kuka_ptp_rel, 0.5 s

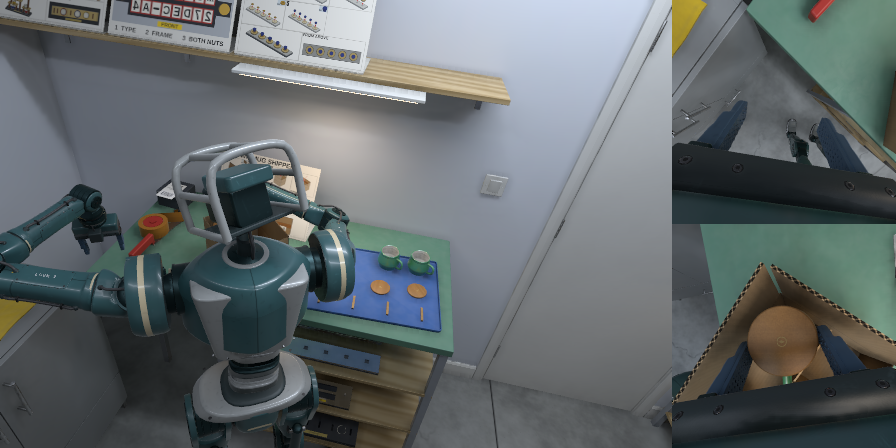R joints 71 22 -66 89 71 -81 -1, 530 -5 180, 20 37 -91, 88 -47 0, 76. L joints 121 75 -115 114 92 -81 37, 433 356 231, 21 -1 -98, -1 -100 0, 83. Torso joints 508. Base. Camera -694 104 1104, 74 -32 -59, -33 -94 10

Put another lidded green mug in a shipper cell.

R: PTP_REL {A1 -6.64, A2 0.27, A3 -4.31, A4 -2.73, A5 -4.81, A6 8.43, A7 -2.41}
R: GRIP(64.2)
